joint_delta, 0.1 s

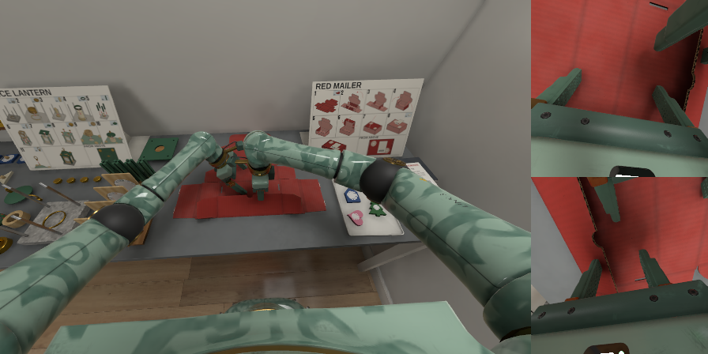R joints 70 8 -81 77 93 -105 10, 495 -4 46, 3 0 -100, 100 0 3, 58. L joints 54 13 -46 62 91 -90 -36, 565 61 18, 0 -50 -87, -100 -1 0, 109. Torso joints 295. Base. Head -3 53. Camera 154 -4 572, 60 -3 -80, -5 -100 0

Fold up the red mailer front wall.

R490501496499473517497499 L498495498488494505492501 T499
